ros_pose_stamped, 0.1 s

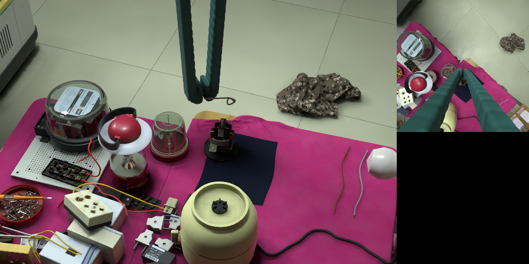R 168 934 143, 0 0 -100, -59 81 0, 1. Camera 1179 1229 1096, -67 -20 -72, -28 96 0
pose: {position: {x: 0.1685, y: 0.9336, z: 0.1434}, orientation: {x: -0.311, y: 0.950, z: 0.001, w: 0.001}}
gripper: {position: 0.0013}

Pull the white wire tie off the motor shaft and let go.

pose: {position: {x: 0.1679, y: 0.9338, z: 0.1531}, orientation: {x: -0.311, y: 0.950, z: 0.000, w: 0.000}}
gripper: {position: 0.0000}
